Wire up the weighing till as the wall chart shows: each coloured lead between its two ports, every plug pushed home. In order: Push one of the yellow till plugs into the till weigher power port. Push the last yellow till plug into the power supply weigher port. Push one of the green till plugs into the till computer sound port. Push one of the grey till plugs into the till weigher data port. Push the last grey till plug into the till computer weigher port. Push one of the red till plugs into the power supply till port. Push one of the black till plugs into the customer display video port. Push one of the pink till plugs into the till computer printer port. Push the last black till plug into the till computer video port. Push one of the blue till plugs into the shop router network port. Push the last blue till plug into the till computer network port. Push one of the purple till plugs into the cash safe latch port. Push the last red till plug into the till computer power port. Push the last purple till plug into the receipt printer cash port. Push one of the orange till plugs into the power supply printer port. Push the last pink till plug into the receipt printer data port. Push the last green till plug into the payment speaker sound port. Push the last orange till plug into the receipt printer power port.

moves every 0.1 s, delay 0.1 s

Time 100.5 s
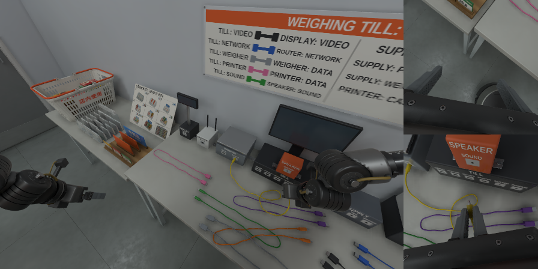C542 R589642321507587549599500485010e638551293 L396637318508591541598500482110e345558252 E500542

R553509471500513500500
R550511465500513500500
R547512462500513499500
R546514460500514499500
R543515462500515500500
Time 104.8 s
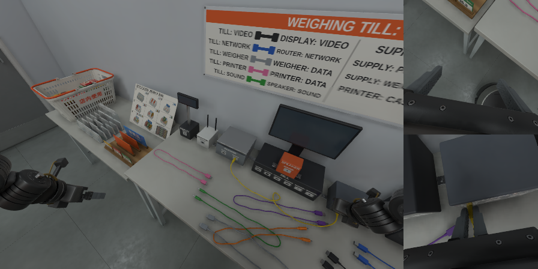C542 R640660310527588540583500444010e660559249 L397636318508591542598500482110e345558252 E500542

R504500506
R502500503
R500501501
R499501499
hold
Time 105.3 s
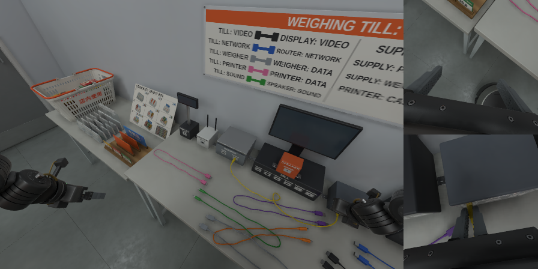C542 R639660310528587540582499443010e660559248 L396636318508591541598500482110e345558252 E500542

hold
hold
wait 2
R499501499500500501512
hold
hold
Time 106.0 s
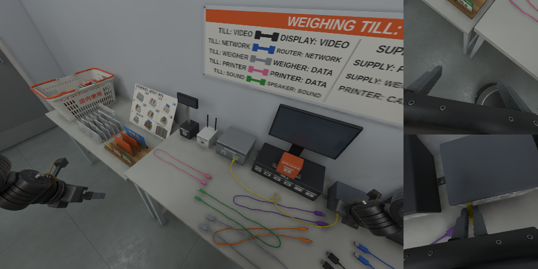C542 R639660310529586542582500443010e660559248 L396636318508591541598500482110e344558252 E500542

hold
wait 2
R498497498
R495494494
R492489489
R490484484
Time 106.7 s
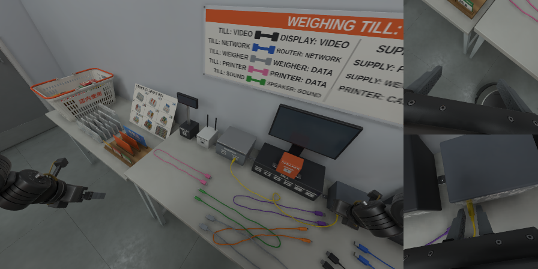C542 R638659309528587541582500443022e660559247 L396636318508591541598500482110e344558252 E500542

R485479484500497500500
R477478488500493500500
R468480496500488500500
R460485505499484500500
R454489515499482500500
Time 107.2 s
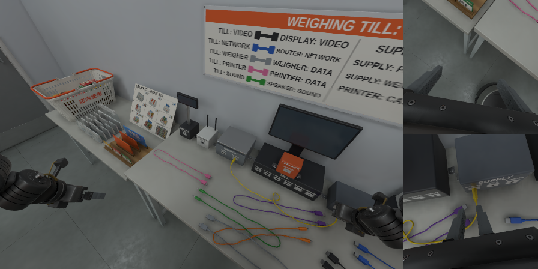C542 R629650303525586544587501450022e661557243 L396636318508591542598500482110e344558252 E500542

R450492522500480500500e489501545
R447494525500480500500e485500553
R446496525500481500500
R443497523500481500500
R443499520500482500500
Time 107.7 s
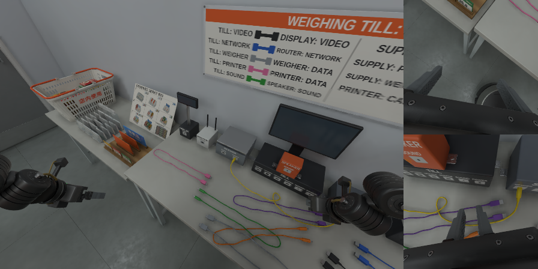C542 R604645312510587549598500481022e655558264 L396636318508591541598500482110e344558252 E500542

R440498518500482500500
R439499514500482500500
R439499509500482500500e460502552
R439499505500481500500e457500547
R439499502500481500500
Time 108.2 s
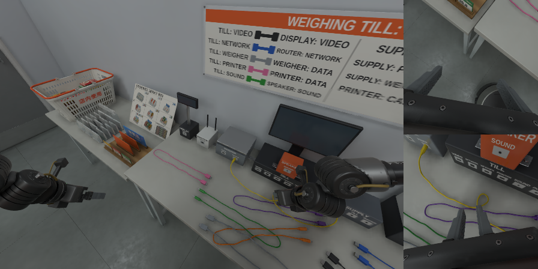C542 R575645320494587550599500511022e638560292 L396636318508591541598500482110e345558252 E500542

R439500499500481500500
R439500497500481501500
R441500496500480501500
R443501496500480500500e462507523
R446502496500480500500e464505519
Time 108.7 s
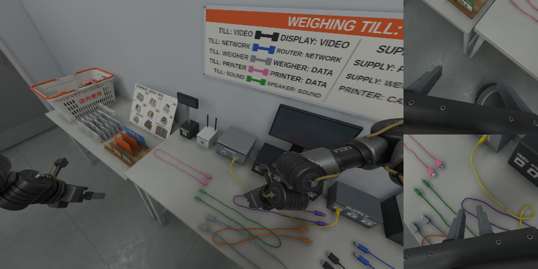C542 R545645320478586545590500543022e616562310 L396636318508591541598500482110e345558252 E500542

R446502498500480500500e468508515
R447502500499480501500e472511509
R448504503500480501500e475513508
R449507507500480501500
R453512509500482500500
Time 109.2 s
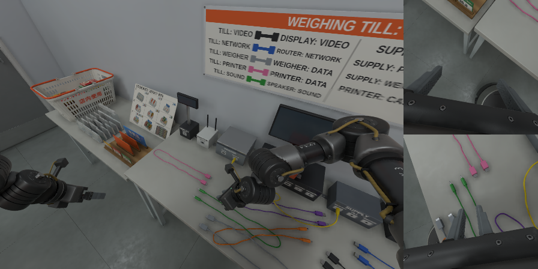C542 R519646320465587535571500571022e600566317 L396636318508591541598500482110e345558252 E500542

R461518509500485500500
R475521506500490501500
R489522503500495501500
R499517501
hold
